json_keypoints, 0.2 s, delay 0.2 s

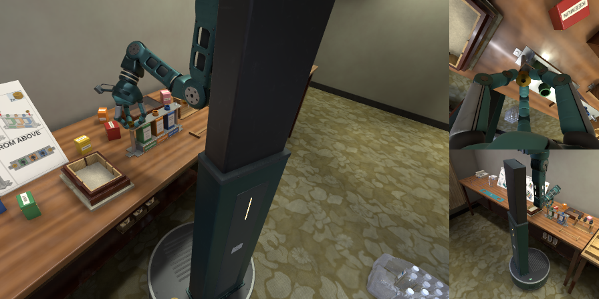R 317 172 138, 1 1 -100, 46 -89 -1, 22, tips 0 -21 152, 16 9 152, -16 9 152. Base. Camera -463 367 634, 61 -51 -61, -57 -82 12
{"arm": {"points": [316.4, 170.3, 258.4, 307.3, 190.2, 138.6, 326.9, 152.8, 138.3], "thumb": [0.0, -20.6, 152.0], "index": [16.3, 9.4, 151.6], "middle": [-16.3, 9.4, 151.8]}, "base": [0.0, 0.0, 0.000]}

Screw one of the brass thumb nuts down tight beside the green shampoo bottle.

{"arm": {"points": [316.4, 170.8, 258.1, 319.3, 184.9, 138.2, 315.2, 157.7, 138.0], "thumb": [0.0, -15.2, 150.1], "index": [10.3, 6.0, 149.0], "middle": [-9.5, 6.1, 148.7]}, "base": [-0.1, 0.0, 0.000]}
